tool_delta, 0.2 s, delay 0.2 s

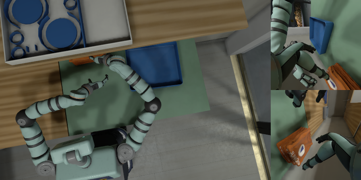R -203 1034 323, -12 75 66, -99 -1 -17, 81, tips 13 -10 103, 18 89 104, 3 90 105. L -214 1043 185, -15 75 65, -98 -5 -17, 81, tips 13 11 103, 18 -89 104, 3 -90 106. Base. Camera 1244, 0 99 11, 100 0 0

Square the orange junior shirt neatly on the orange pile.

R500500499500500500500t500500500i500500500m500500500 L500500499t500500500i500500500m500500500 B395500499
